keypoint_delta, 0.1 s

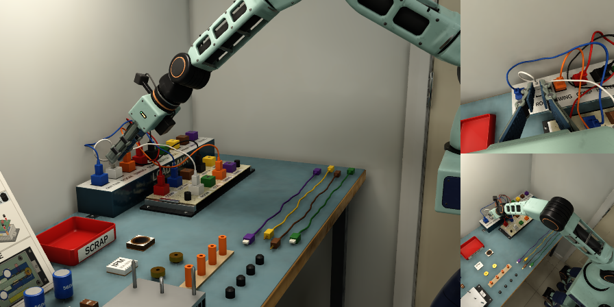R -267 355 1306, -64 71 29, 42 0 91, 16. Base. Camera 479, 0 27 96, 100 1 0

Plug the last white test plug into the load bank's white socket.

R500504500507500514494500485
